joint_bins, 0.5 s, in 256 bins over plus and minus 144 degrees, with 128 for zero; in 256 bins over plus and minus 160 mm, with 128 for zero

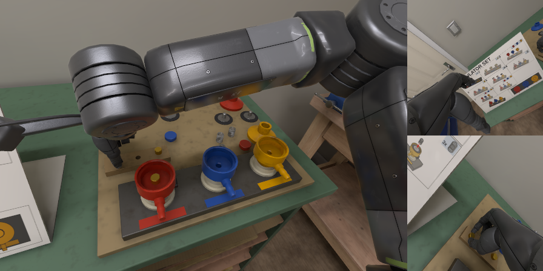R joints 134 21 -100 113 -102 74 -95, 485 16 44, 0 0 -100, 98 20 0, 3, tips 15 33 124, 16 58 126, 7 43 70, -9 40 62, -21 39 55. L joints 36 123 30 93 122 -99 19, 329 402 333, 0 0 -100, -100 0 0, 96, tips 15 12 123, 21 -106 124, 4 -106 125, -13 -107 122, -28 -104 102. Torso joints 130. Base. Head -22 30. Camera 203 -32 346, 66 -32 -68, -36 -93 9

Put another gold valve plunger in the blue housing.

131 129 130 126 133 129 125 1 128 128 128 128 128 128 128 128 125 127 129 125 128 129 126 128 128 128 128 128 128 128 255 128 128 128 128 128 128 128 128 128 128 128 128 128 128 128 128 128 128 128 128 128
